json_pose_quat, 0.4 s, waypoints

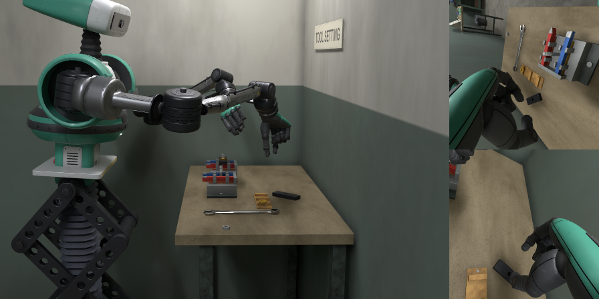R 565 33 147, 1 -1 -100, 51 86 0, 23, tips 15 20 124, 15 74 125, 6 43 74, -10 40 66, -22 39 60. L 480 187 179, 56 -7 -83, 34 93 15, 12, tips 18 -28 106, 18 -66 108, 6 -43 74, -10 -40 66, -22 -39 59. Base. Camera 374 -1639 442, 3 98 -17, 100 -3 0
{"right": {"position": [0.565, 0.033, 0.147], "rotation": [0.005, 0.264, 0.964, -0.004], "gripper": 0.023, "thumb": [0.015, 0.020, 0.124], "index": [0.015, 0.074, 0.125], "middle": [0.006, 0.043, 0.074], "ring": [-0.010, 0.040, 0.066], "little": [-0.022, 0.039, 0.060]}, "left": {"position": [0.480, 0.187, 0.179], "rotation": [0.293, 0.186, 0.938, 0.021], "gripper": 0.012, "thumb": [0.018, -0.028, 0.106], "index": [0.018, -0.066, 0.108], "middle": [0.006, -0.043, 0.074], "ring": [-0.010, -0.040, 0.066], "little": [-0.022, -0.039, 0.059]}, "base": [0.000, 0.000, 0.000]}

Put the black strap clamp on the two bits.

{"right": {"position": [0.614, 0.018, 0.063], "rotation": [-0.088, 0.350, 0.932, 0.031], "gripper": 0.024}, "left": {"rotation": [0.292, 0.186, 0.938, 0.021], "gripper": 0.013, "index": [0.017, -0.066, 0.107], "middle": [0.006, -0.044, 0.074], "ring": [-0.010, -0.040, 0.065], "little": [-0.021, -0.039, 0.059]}}
